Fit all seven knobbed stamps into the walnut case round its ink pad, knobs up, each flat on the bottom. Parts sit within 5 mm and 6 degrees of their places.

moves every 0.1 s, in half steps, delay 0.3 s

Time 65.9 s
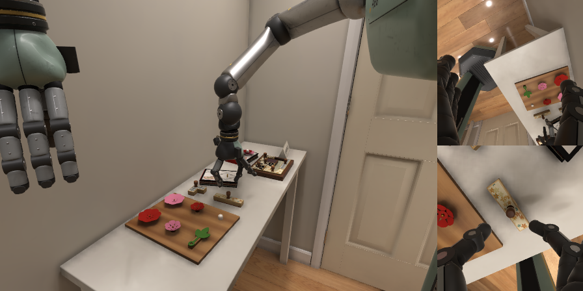C518 R509594433500600500586500551048t500466645i523602629m500532647r477598633e553472467 L440528324500600500450500587126t500576645i523426647m500426647r477426647e468431260

R502502499t500501500m500498500
R503514498t500505500m500495500
R503528498t500508500m500491500
R503538498500502500500t500511500m500489500e483520488
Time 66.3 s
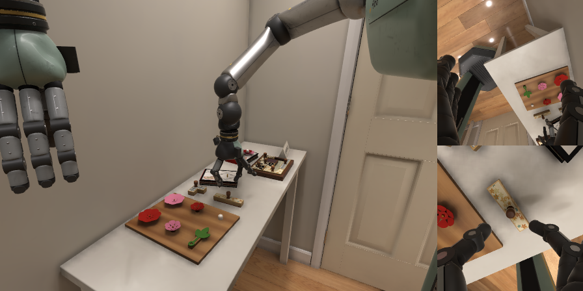C518 R509594433500600500586500552048t500466645i523602629m500532647r477598633e553472467 L440528324500600500450500587126t500576645i523426647m500426647r477426647e468431260

R502542499t500511500m500488500e482522486
R502536499t500511500m500488500
R503524498t500510500m500495500
Rt500504500m500495500
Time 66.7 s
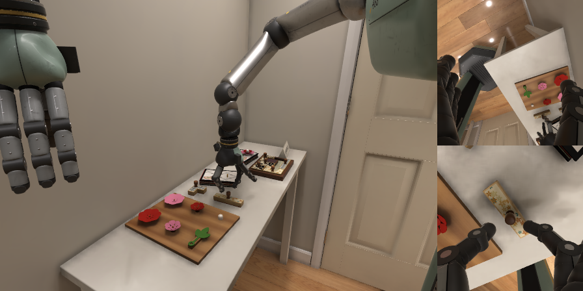C518 R509602433500600500586500551028t500476645i523602629m500521647r477598633e550477465 L440528324500600500450500587126t500576645i523426647m500426647r477426647e468431260

R502502499t500504500
Rt500502499i500499501m500493498r500504496
Rt500506498i500495504m500488495r500502499
R502498499t500509496i500494505m500484493r500498502
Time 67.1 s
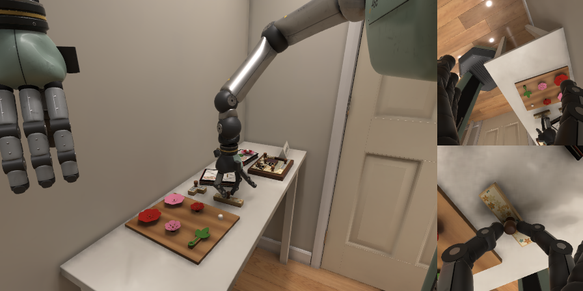C518 R509605433500600500586500551014t500483645i523602629m500515647r477598633e550479464 L440528324500600500450500587126t500576645i523426647m500426647r477426647e468431260

Rt500508497i500494505m500487495r500495504
Ri500494505r500493505
Ri500493505r500494505
Ri500493505
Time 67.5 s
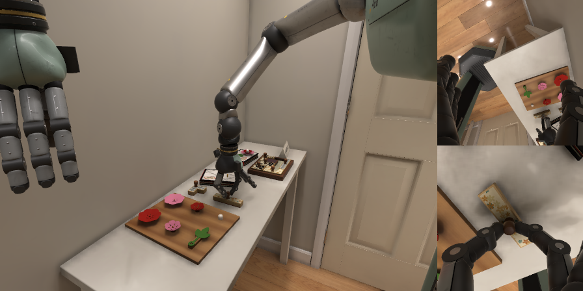C518 R509605433500600500586500551011t500484644i523597633m500512646r477597635e550479464 L440528324500600500450500587126t500576645i523426647m500426647r477426647e468431260

Ri500493504r500495503
R502494499i500493504m500489496
R502474499i500493504
R503450500500502500500t500507498i500493504r500496502
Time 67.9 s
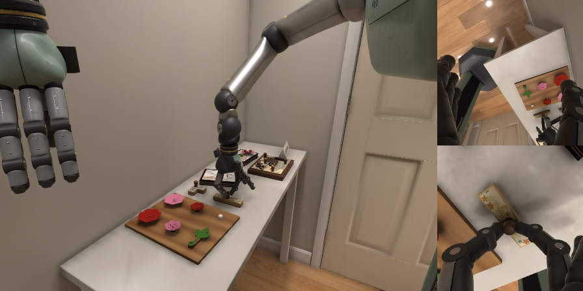C518 R509605433500600500586500551011t500484644i523590639m500512646r477590639e550479464 L440528324500600500450500587126t500576645i523426647m500426647r477426647e468431260

R505426504500508500500i500493504r500496502
R510412510500516500500t500506498m500489496r500496502
R525424526500524500500m500490496r500496502
R542446543500532500500t500505498m500491496r500496502
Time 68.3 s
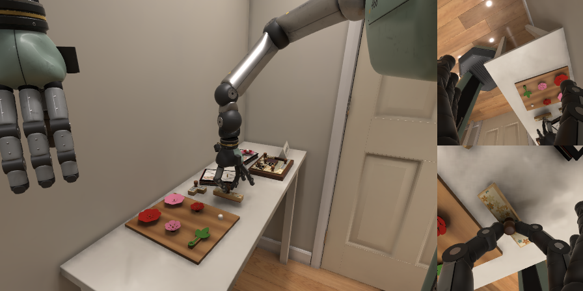C518 R509596433500600500587500548011t500484644i523582643m500512646r477585642e553473467 L440528324500600500450500587126t500576645i523426647m500426647r477426647e468431260

R558472561502542499500m500492497
R568488574502548499500e584482525
R573498578500552500500i500501499
R574498579500556500500
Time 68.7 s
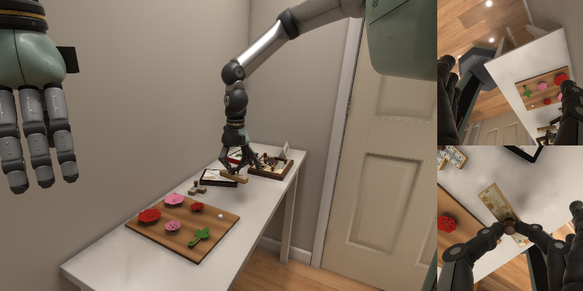C518 R515584440500600500595501531011t500484644i523579645m500512646r477581644e563468471 L440528324500600500450500587126t500576645i523426647m500426647r477426647e468431260

R576498578500560500500
R573498578500560500500
R573498578502560499500i500501499r500501499
R573498578502560499500
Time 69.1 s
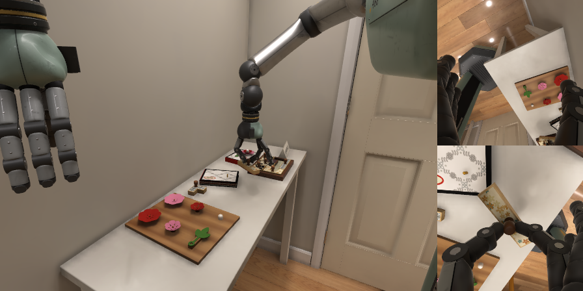C518 R531583457500600500600500491011t500484644i523579644m500513647r477580644e583465476 L440528325500600500450500587126t500576645i523426647m500426647r477426647e468431260

R573498578500558500500
R573498578500556500500
R575498577500552500500
R571500575502546499500
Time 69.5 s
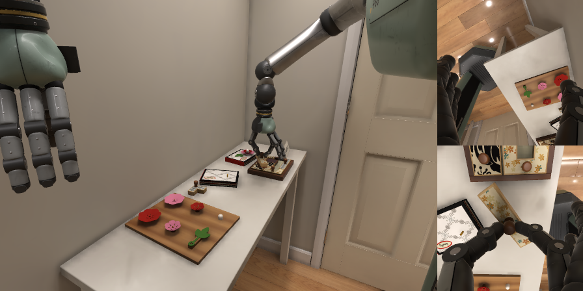C518 R549583477500600499583499444011t500484644i523580644m500513647r477581644e605464475 L440528325500600500450500587126t500576645i523426647m500426647r477426647e468431260

R562506566502538499500
R553516555500530500500
R534538535500518500500
R518556517502508499500
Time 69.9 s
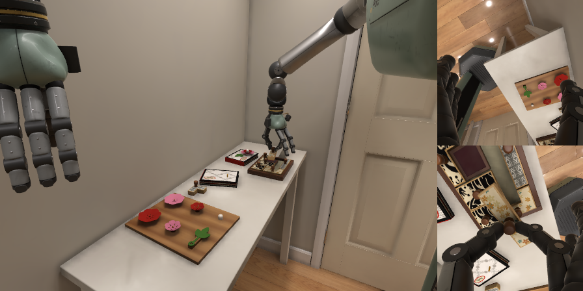C518 R562584492501600499560499420011t500484644i523580643m500513647r477581644e613463473 L441528325500600500450500587126t500576645i523426647m500426647r477426647e468431260

R507552502
R503536498
R502518496501500502500
hold
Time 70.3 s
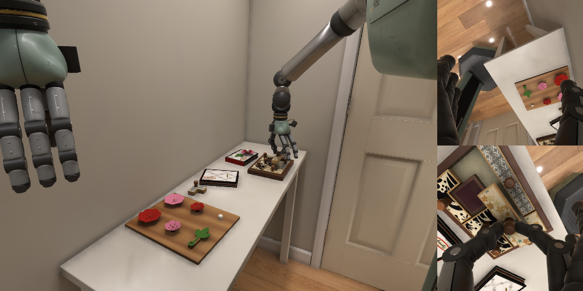C518 R569595499501600499550499414011t500484644i523580643m500513647r477581643e609465474 L440528325500600500450500587126t500576645i523426647m500426647r477426647e468431260

hold
R500498497
hold
hold
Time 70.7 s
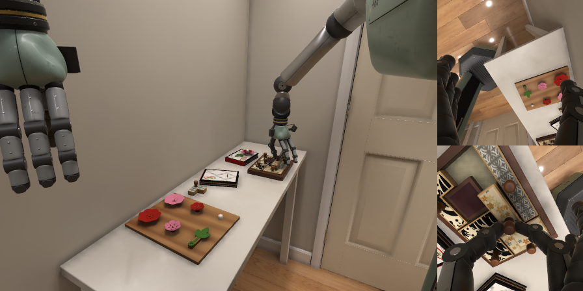C518 R569597499500600499550499414011t500484644i523580643m500513647r477581643e608466474 L441528325500600500450500587126t500576645i523426647m500426647r477426647e468431260

R500500497498500501500
R500504497
R500508497498500501500
R500510497
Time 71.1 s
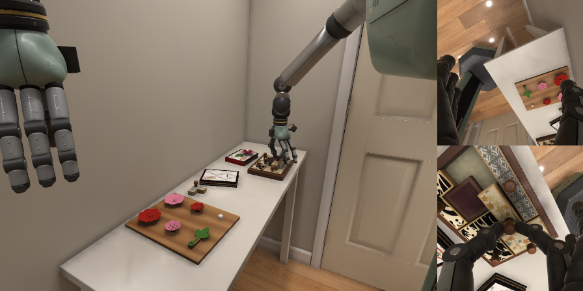C518 R569597499500600499550499414011t500484644i523580643m500513647r477581643e608466474 L440528325500600500450500587126t500576645i523426647m500426647r477426647e468431260

R500514497
R500516497
R500512497
R500508497
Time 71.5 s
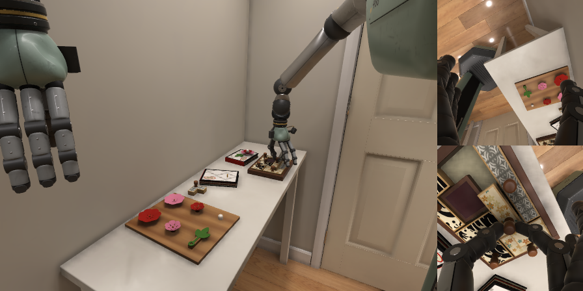C518 R568600499499600498550499414011t500484644i523580643m500513647r477581643e606468474 L440528325500600500450500587126t500576645i523426647m500426647r477426647e468431260

R503504498
R502502496
R500500497
hold
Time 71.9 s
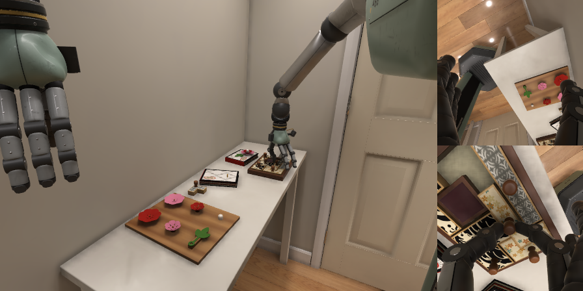C518 R568603498500600498550498414011t500484644i523580643m500513647r477581643e604469474 L440528325500600500450500587126t500576645i523426647m500426647r477426647e468431260

hold
R500500497t500503499m500496499
Rt500499500m500499500
R500500497m500501500
Rt500499500
Rt500499500m500501500
R502492499t500498500i500501499m500502500r500501499
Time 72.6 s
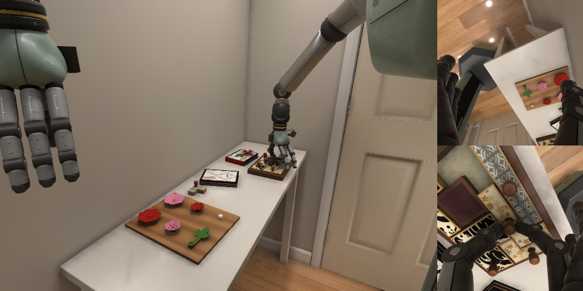C518 R568603498500600498550499414012t500483645i523580643m500513647r477581643e604469474 L440528325500600500450500587126t500576645i523426647m500426647r477426647e468431260

R502472499t500495500i500503499m500506500r500503499
R499452496t500491500i500512493m500510500r500511494
R488442491500498500500t500489500i500513493m500512500r500516491
R474444485500494500500t500487500i500512492m500512500r500514490
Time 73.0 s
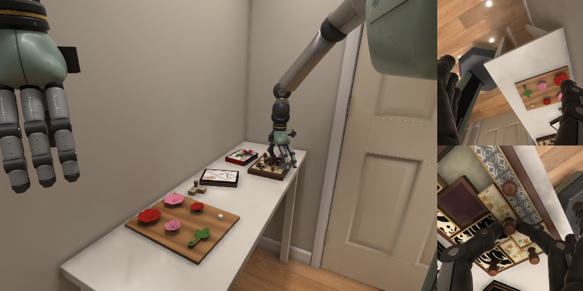C518 R568603498500600498550498414016t500482645i523581643m500515647r477581643e604469474 L440528325500600500450500587126t500576645i523426647m500426647r477426647e468431260

R450464473500490500500i500509494m500510500r500511492
R427486462500488500500t500494500i500508494r500507494
R408498454502484499500i500507495
R407500452502482499500i500505496r500502498
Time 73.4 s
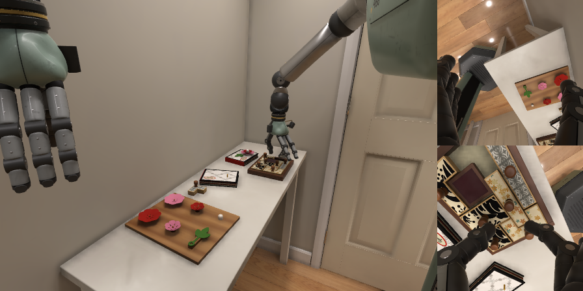C518 R564591496499600498553499415040t500470645i523594636m500528647r477596634e610465474 L441528324500600500450500587126t500576645i523426647m500426647r477426647e468431260

R407500449500482500500
R408500451500482500500r500503498
R407502449500480500500r500504496
R407500449500480500500r500503497
